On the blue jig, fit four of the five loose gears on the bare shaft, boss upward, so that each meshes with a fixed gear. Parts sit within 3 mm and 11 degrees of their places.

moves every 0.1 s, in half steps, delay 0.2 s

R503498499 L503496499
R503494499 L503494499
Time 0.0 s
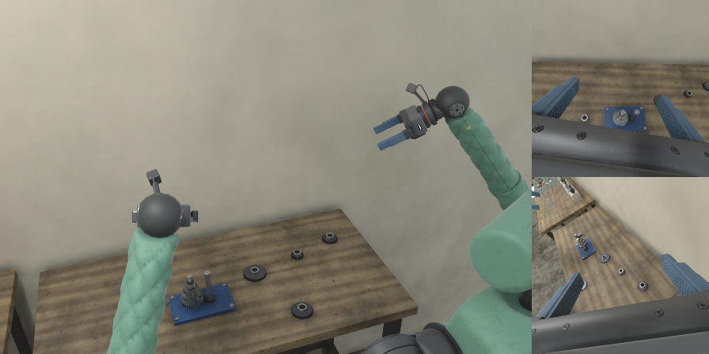C532 R576669570413550504510509599110e701740568 L440679495486559580599508511110e433745375

R503486499e496494501 L503486499e500488500
R503476497e496484499 L503474497e500476500
R505466498e496472499 L503464497e501466498
R505458498e496464499 L503456497e501458498
R503448499e496456501 L503446499e498448499
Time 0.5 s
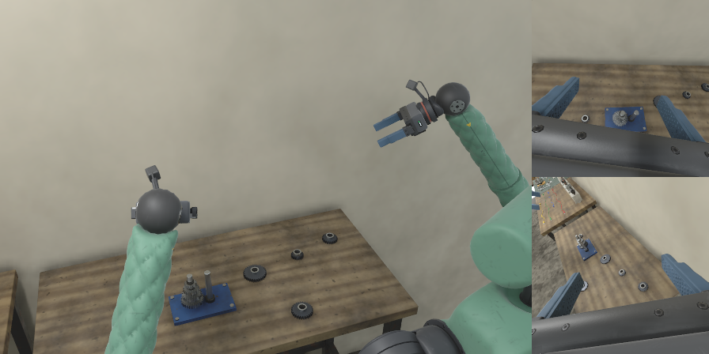C532 R576664570413550504510509599110e701736568 L440674495486559580599508511110e433740375

R503440499e492448504 L503438499e496438499
R503446499e493454502 L503446499e496444499
R503452499e493460502 L503452499e499452497
R503454499e494460500 L504452499e500454500
R503454499e496460501 L505452498e500454500
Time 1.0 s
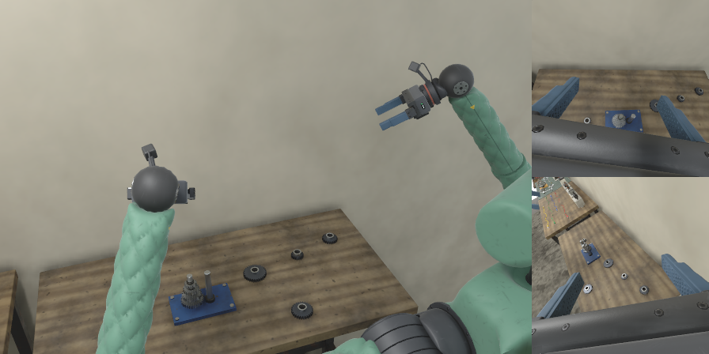C532 R576651571414550504510509599110e700723569 L440661495486559580599508511110e432727375

R505452498e496460501 L503452497e499454497
R505454498e496462501 L503454497e499454497
R503456497e494464500 L503456499e501456498
R503456499e494462500 L503454499e500456500
R503454499e496460501 L503452499e500454500
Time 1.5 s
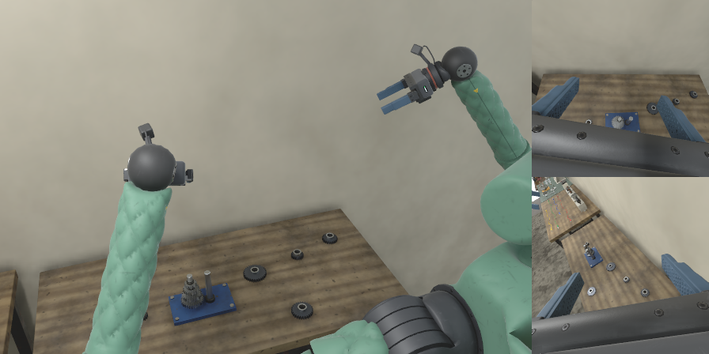C532 R576640570413550504510509599110e700712569 L440650495486559580599508511110e432716375

R504452499e496460501 L503452497e498452499
R503454497e494462500 L505456498e499456497
R503458497e494464500 L505458498e501458498
R503454499e494460500 L503452499e500454500
R504454499e496460499 L503452499e500452500
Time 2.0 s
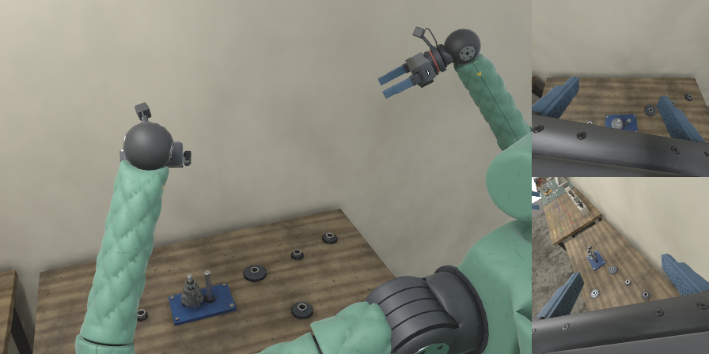C532 R576629570413550504510509599110e700701569 L440639495486559580599508511110e432705375

R505452498e496458501 L503450497e499450497
R503456497e496462501 L503454497e499454497
R503456499e494464500 L503456497e498456499
R503462499e494468498 L504462499e500462500
R503468499e497472497 L504468499e502468501
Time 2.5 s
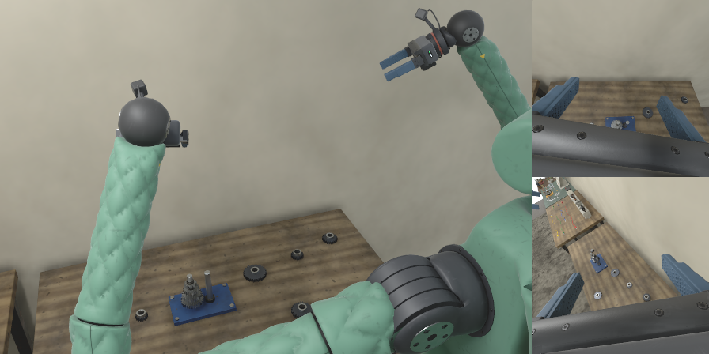C532 R576617571413550504510509599110e701690569 L440627495486559580599508511110e432694375

R505482498e497486497 L503480497e503482499
Re496498499 L503490497
hold
hold
hold
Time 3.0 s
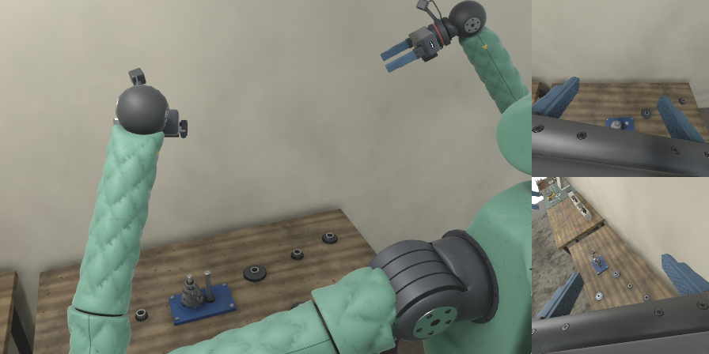C532 R576614571413550504510509599110e701685568 L440624495486559580599508511110e433690375

hold
R495516496501500498500
R484538492499502496500
R472568490498502493500
R464586489500504489500
R459598490498504487500
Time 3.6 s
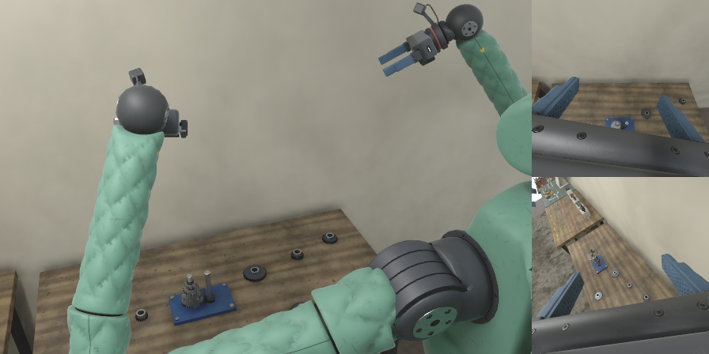C532 R573620570415552505511509599110e701689567 L440624495486559580599508511110e433690375

R456602487499504485500
R459598485500504483500e470534494
R459600485498506482500
R458600487498506482500
R457600489498506480500
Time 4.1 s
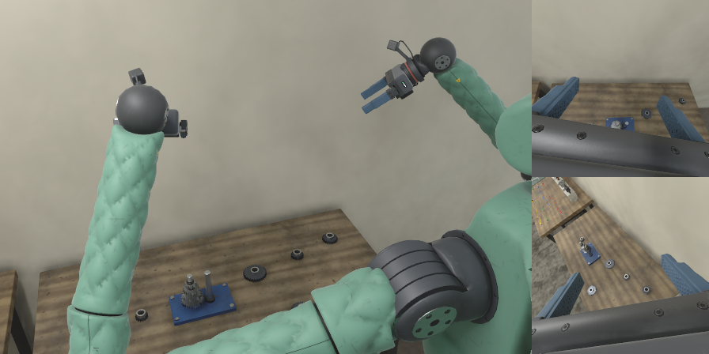C532 R562646567422563507515508599110e696697565 L440624495486559580599508511110e433690375

R457602489498506480500
R458598487498506480460
R460598488498506480460
R458600487498506480460
R460598488498506480460
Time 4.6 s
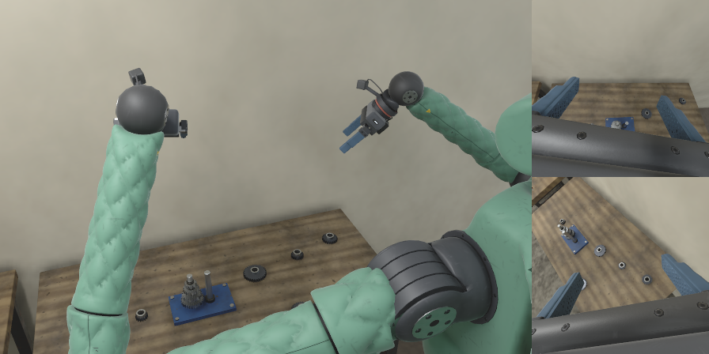C532 R548676564436577510523506597107e688703564 L440624495486559580599508511110e433690375

R459600485498506480463
R458598487498506480500e445530489
R460598488498506482500
R460596488500506483500
R460598488500504483500
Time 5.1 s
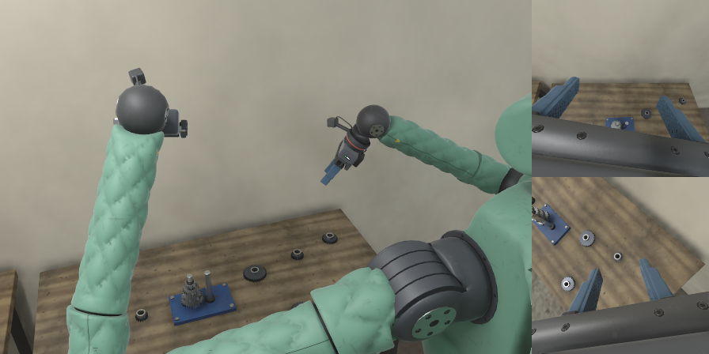C532 R538700562450586511528504596048e677710562 L440624495486559580599508511110e433689375

R460600488499504485500
R462600489498504487500
R465600490500504489500
R470598489499504491500
R475594491
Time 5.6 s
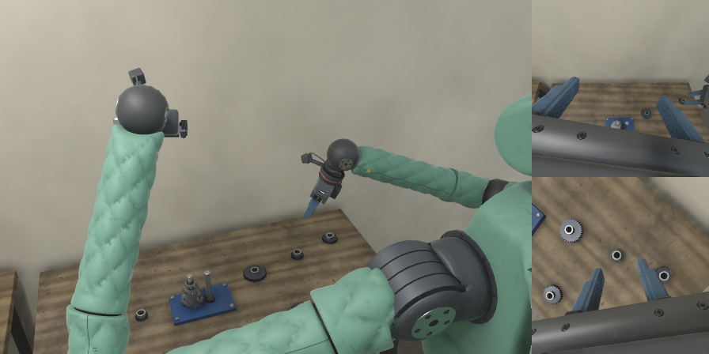C532 R527727559463592512532501595048e666716558 L440624495486559580599508511110e433689375

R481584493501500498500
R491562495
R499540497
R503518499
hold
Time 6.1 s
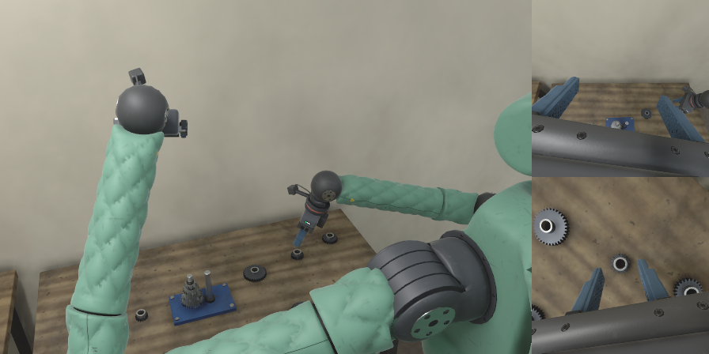C532 R521749557466593512533500594048e664724554 L440624495486559580599508511110e433689375

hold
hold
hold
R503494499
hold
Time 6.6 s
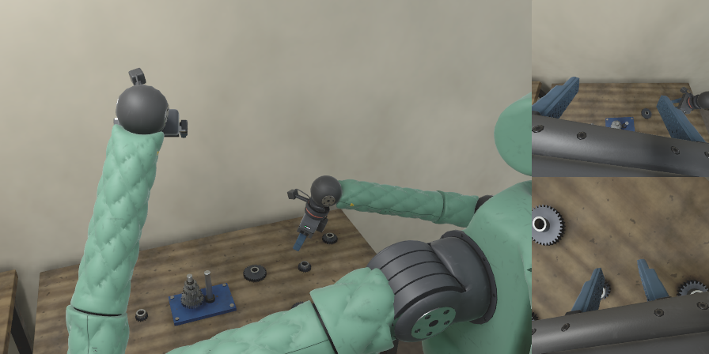C532 R521750557466593512533500594048e664724553 L440624495486559580599508511110e433689375

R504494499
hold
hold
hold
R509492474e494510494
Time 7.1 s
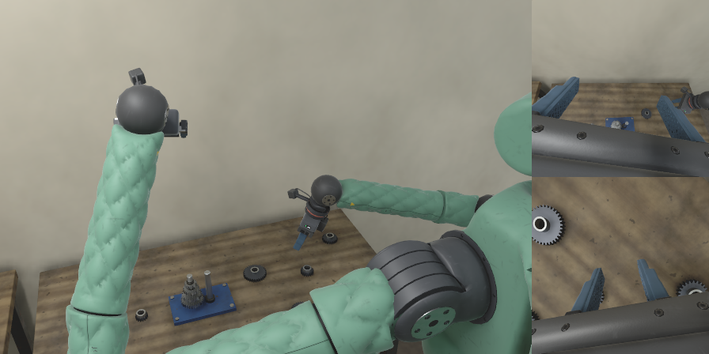C532 R522750557466593512533500594048e664724554 L440624495486559580599508511110e433689375

R518488449500496500500e499514491
R526488422500494500500
R528490415498492499500
R522502431498492499500
R515512459
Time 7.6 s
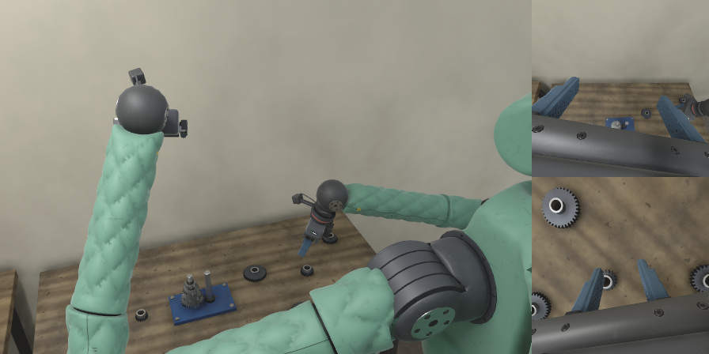C532 R526748544466593510530500596048e666727552 L440624495486559580599508511110e433689375

R509514482
R505504493
hold
hold
R498512499
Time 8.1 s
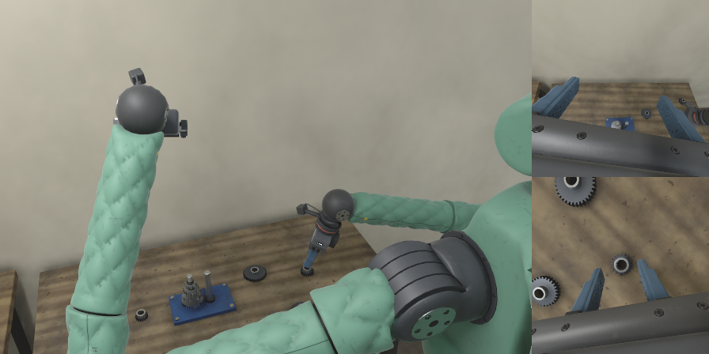C532 R527750538466594509528500596048e668729551 L440624495486559580599508511110e433689375

R496526501
R496534501
R497530501
R500522500
R503512499500500500465
R503504497
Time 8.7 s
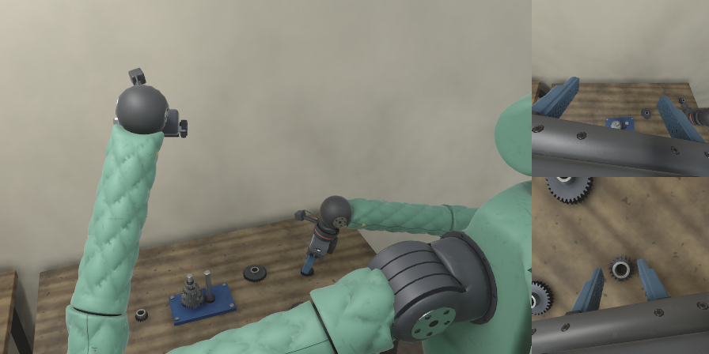C532 R526758539466594509528500596048e668731549 L440624495486559580599508511110e433689375

R501502496
hold
hold
hold
hold
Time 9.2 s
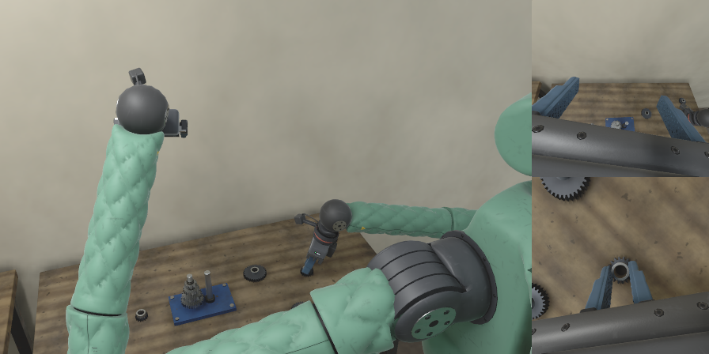C532 R526759538466594509528501596024e668732549 L440624495486559580599508511110e433689375

hold
R497478497
R489456494
R467436484502498501500
R444428474502496501500
R425432465500496500500
R416442462500494500500
R412452460500494500500
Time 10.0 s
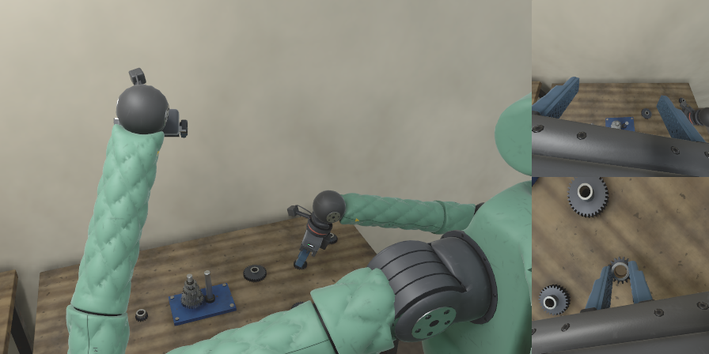C532 R515745534466594509526500597024e653726551 L440624495486559580599508511110e433689375

R410458460500494500500e392478481
R409462457499494502500e394480475
R409464457501494503500e396476471
R409464457502494501500
R407464456500494500500
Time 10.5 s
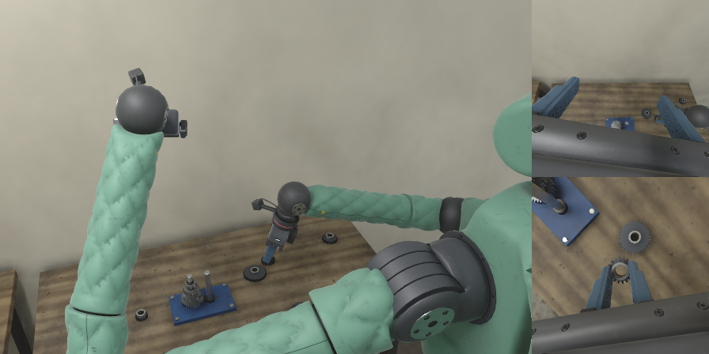C532 R490735523466594507520500598024e627719547 L440624495486559580599508511110e432689375

R405464456499494502500
R407464456499494502500
R415468459e408468455
R427476466501496503500e420474457
R447488475e442484465
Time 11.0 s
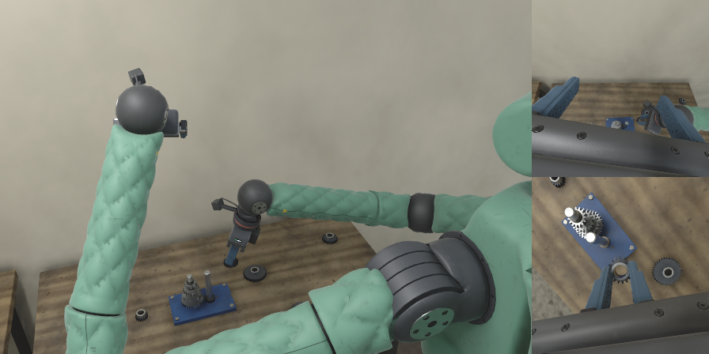C532 R468728513466594505515501599024e603710538 L440624495486559580599508511110e432688375

R471500486
R491504495500500500500
R499500497
hold
hold
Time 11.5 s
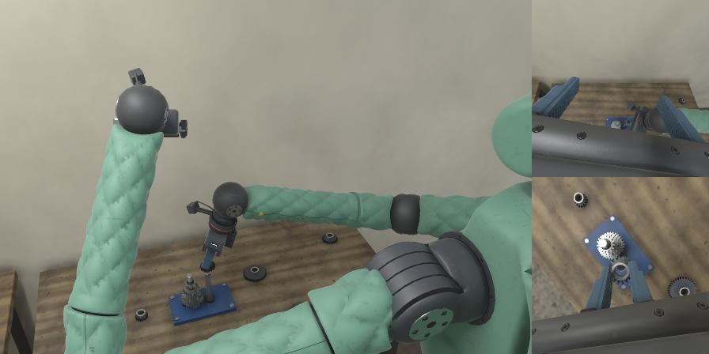C532 R458727509466594505514500599024e596708534 L440624495486559580599508511110e432688375

R501498496
R501502496
R501506498
R501508498
R501506498
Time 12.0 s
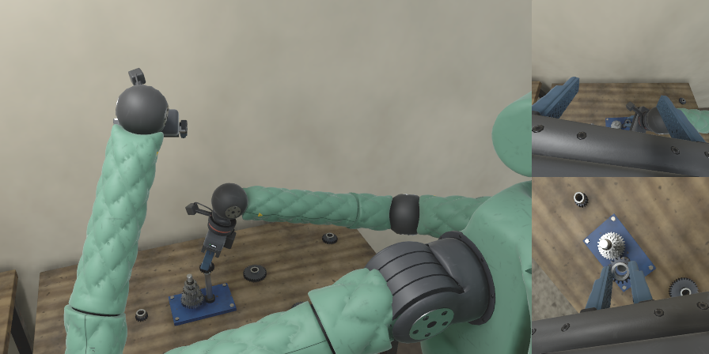C532 R457729509466594505514500599024e596708534 L440624495486559580599508511110e432688375

R503506499
R503508499
R503508499500502500500
R503508497
R503506497
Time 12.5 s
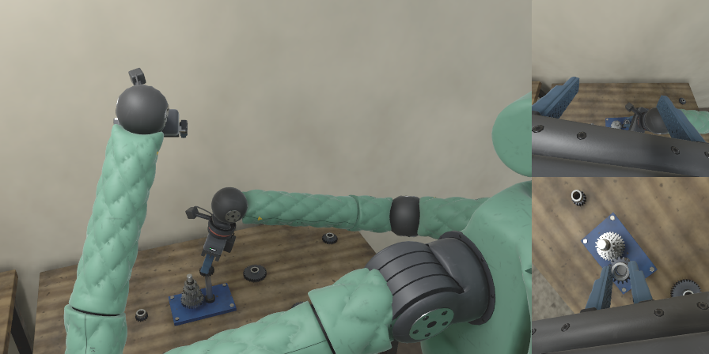C532 R457731509466594505514500599024e596709533 L440624495486559580599508511110e432688375

R503502499
R503498499
hold
hold
R503516499
R503538499
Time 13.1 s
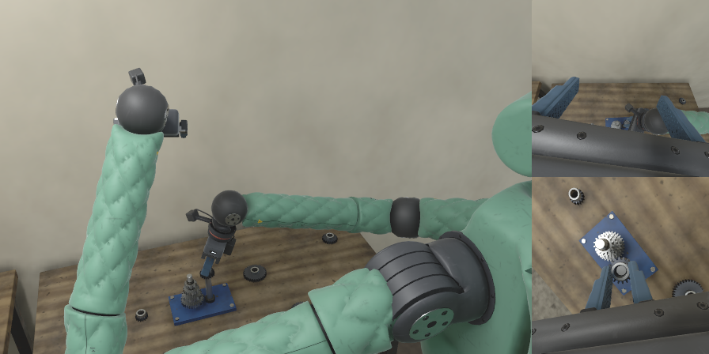C532 R457733509466594505515500599024e596710533 L440624495486559580599508511110e432688375

R503558499
R503562497e501532479
R503558497
R503542499
R503530499
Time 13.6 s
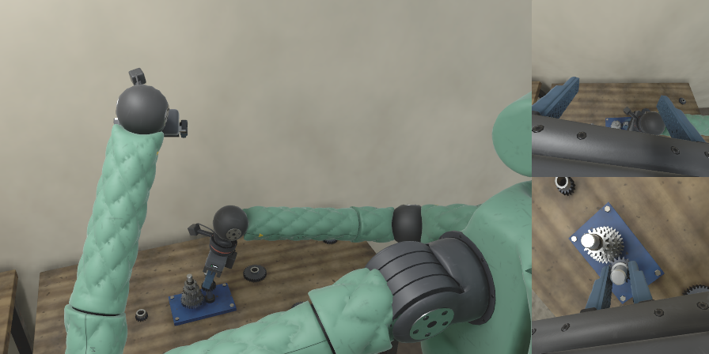C532 R457747509466594505515500599024e599716530 L440624495486559580599508511110e432688375

R503520499
R503514499
R503510499
hold
hold
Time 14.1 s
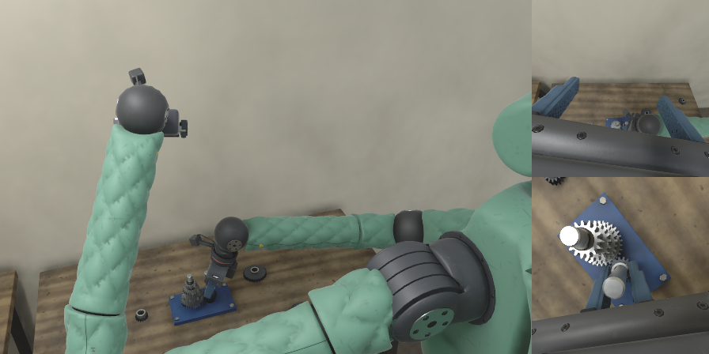C532 R457753509466594505515500599024e599719529 L440624495486559580599508511110e432688375

R503498499500500500510
R503496499500500500509
hold
R505490498
R514480496
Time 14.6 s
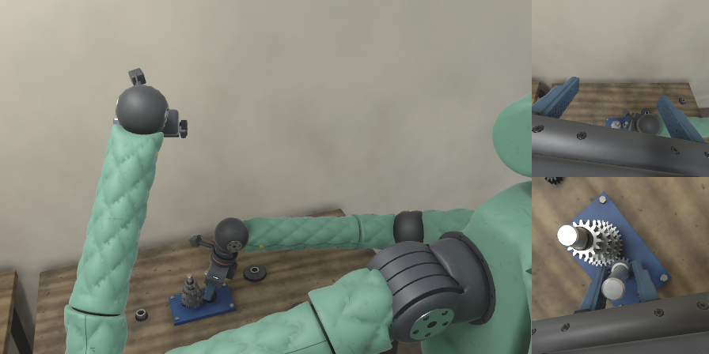C532 R457753509466594505515500599033e599719529 L440624495486559580599508511110e432688375

R527470497500500500515
R554470504
R579476517499504502500e555516530
R592486539500506500500e570520535
R593492556500508500500e574518537
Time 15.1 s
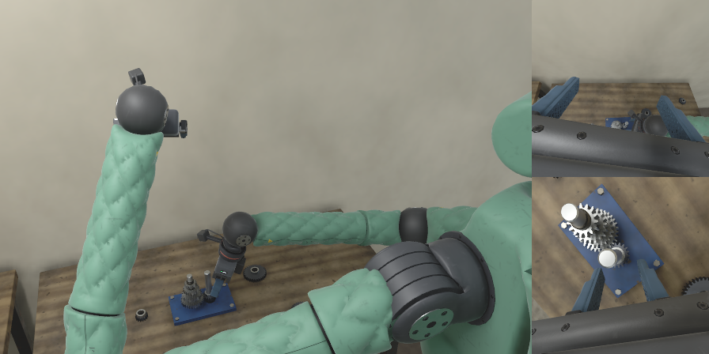C532 R467748510465594505516500599048e608720535 L440624495486559580599508511110e432688375

R589496567500510500500e575512535
R587498571500512500500e575510533
R585496571500512500500e574506530
R585498571500512500500e575506529
R585496572500512500500e574504526
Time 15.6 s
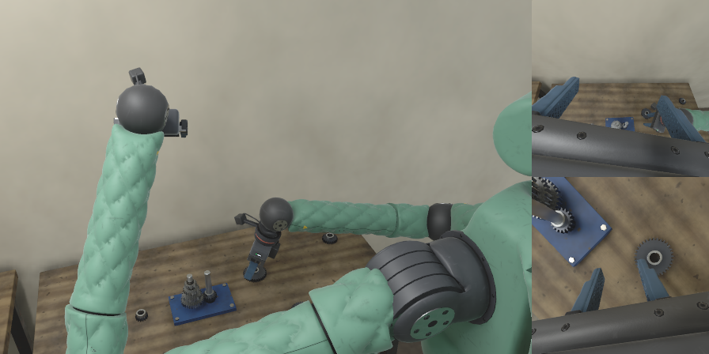C532 R492747529466593509526500597048e630723545 L440624495486559580599508511110e432689375

R587496573501514498500e573504522
R585496571501514498500
R587496573500514500500
R587498573500512500500
R587498571500512500500
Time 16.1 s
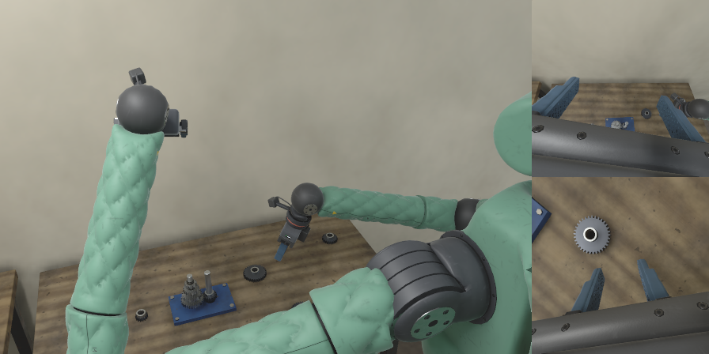C532 R512747546467594512536500593048e652724551 L440624495486559580599508511110e433689375

R587498573500512500500
R583498570500512500500
R585496572501512498500
R585496571500510500500
R579500564500508500500
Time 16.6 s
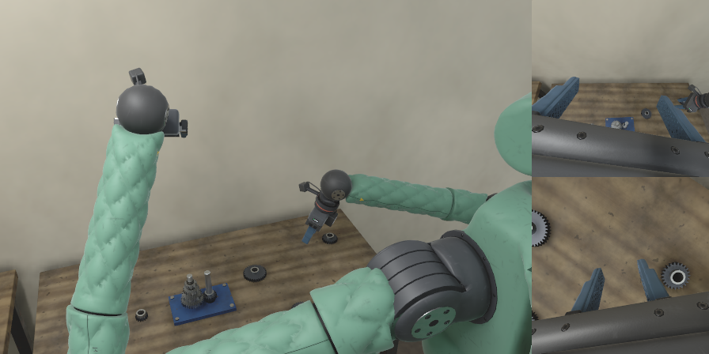C532 R535747567469594516547500588048e674723555 L440624495486559580599508511110e433689375

R569508556500506500500
R546514538
R529518521
R511512506
hold
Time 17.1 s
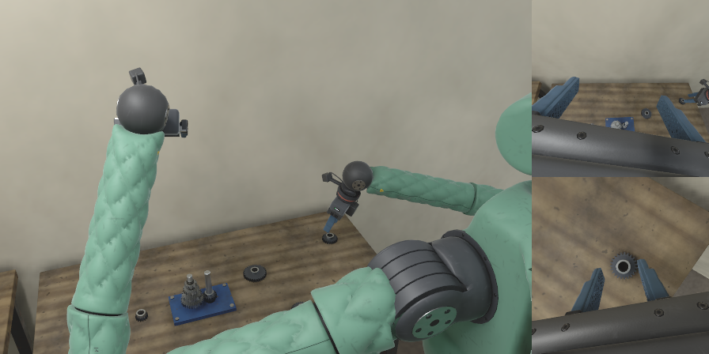C532 R548750578469594517550500587048e688722555 L440624495486559580599508511110e433690375

hold
hold
R501510498
R497526497
R496534494
R497532497
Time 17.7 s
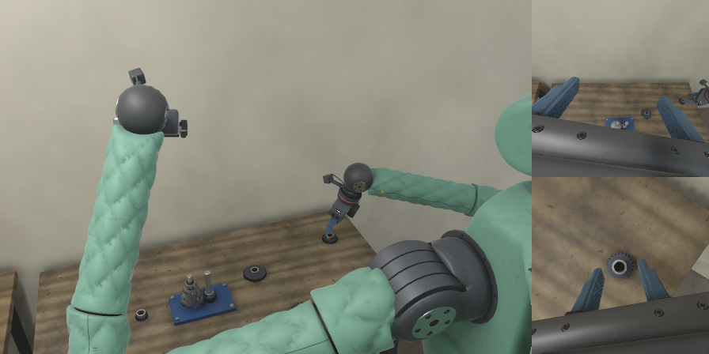C532 R548752578469594517550500587048e689723554 L440624495486559580599508511110e433689375

R501522498
R503512499502500501465
R503504499
hold
hold
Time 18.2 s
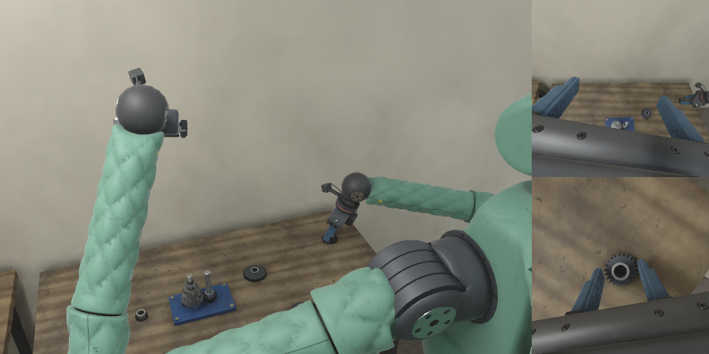C532 R547759577469594518550500587048e689725552 L440624495486559580599508511110e433689375

hold
hold
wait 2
R498476495
R489456488
R467436473
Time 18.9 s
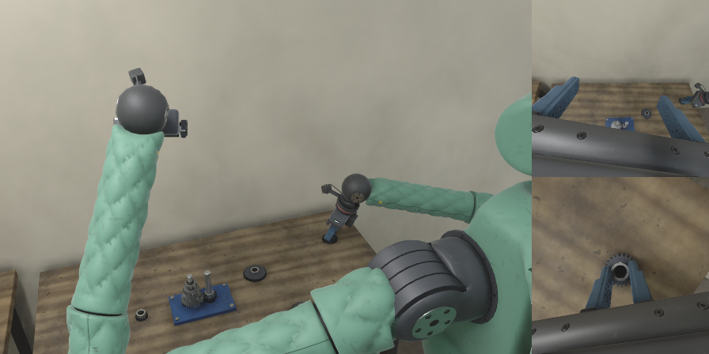C532 R546757577469593518550500587024e688725553 L440624495486559580599508511110e433689375

R448434456500498500500
R429438443500496500500e413492507
R422450438500496500500
R417464435500496500500
R417470435500496500500
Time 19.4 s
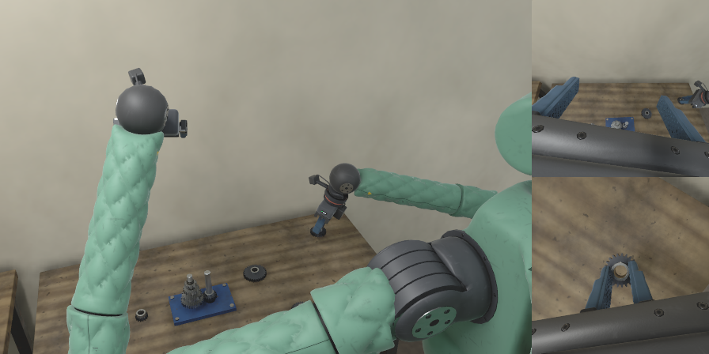C532 R532744566469594517548500588024e672722555 L440624495486559580599508511110e433689375

R416472432499494502500
R416472432499494502500
R416474432502494501500
R416474432502496501500
R416474432500496500500e399492475
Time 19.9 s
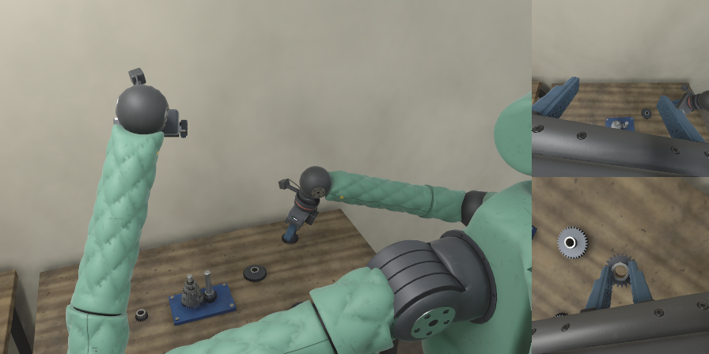C532 R507737547468594516543499590024e648719554 L440624495486559580599508511110e433689375

R418474433499494502500
R416474432499494502500
R416472432501494503500
R418474433502496501500
R416474432500496500500e400478458
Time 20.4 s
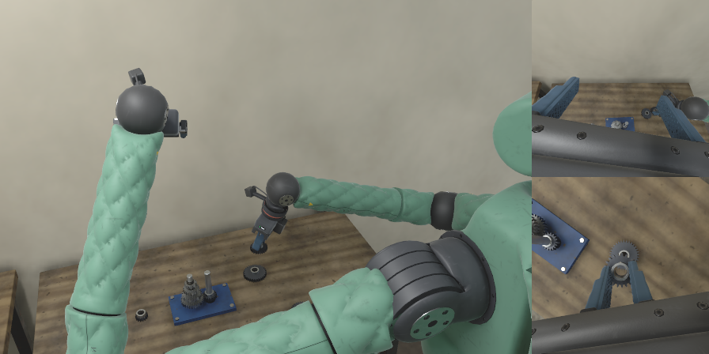C532 R484731530467593514539500592024e624716547 L440624495486559580599508511110e432689375

R418474433500496500500e402480453
R418474433499496502500e405478450
R424478439e413476452
R434482447499498502500e423478454
R455494461e445486464
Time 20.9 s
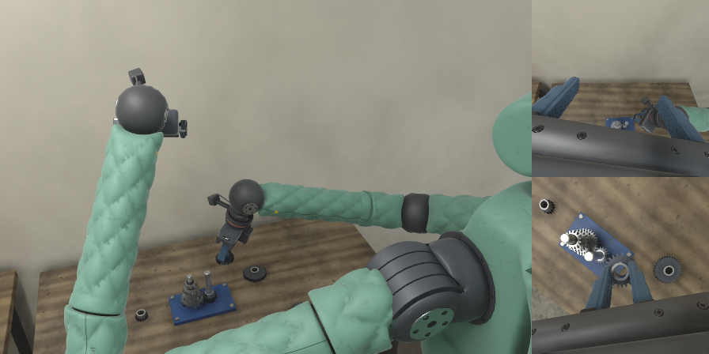C532 R464727515467594513537500593024e601710537 L440624495486559580599508511110e432688375

R473504475e466480482
R491506490e482482496
hold
hold
hold
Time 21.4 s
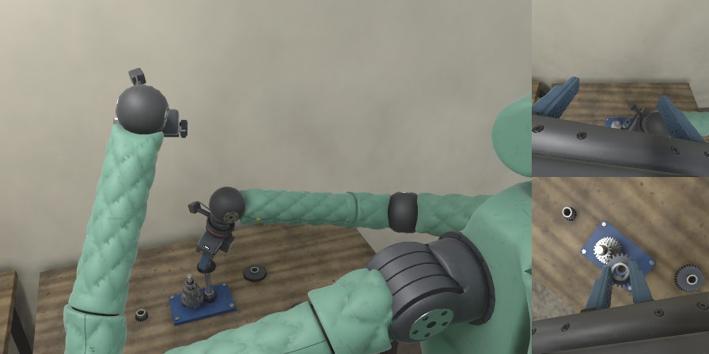C532 R457727509467593513536500593024e594706534 L440624495486559580599508511110e432688375

R503498497
R503502497
R503506499502500501500
R503508499
R504508499
